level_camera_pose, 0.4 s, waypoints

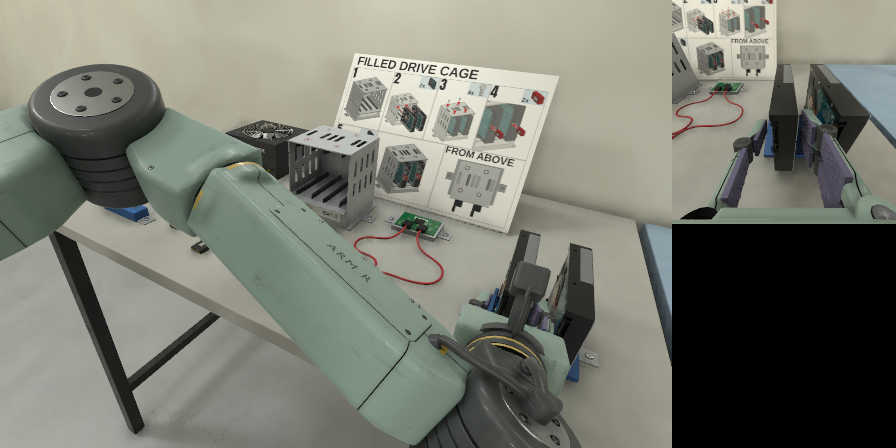R 209 296 316, 46 34 82, 87 0 -49, 43. Base. Camera 368, 2 51 86, 100 -4 0
R552574329546534582587500451043 B500500500

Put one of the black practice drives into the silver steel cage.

R552574329547534582587500450002
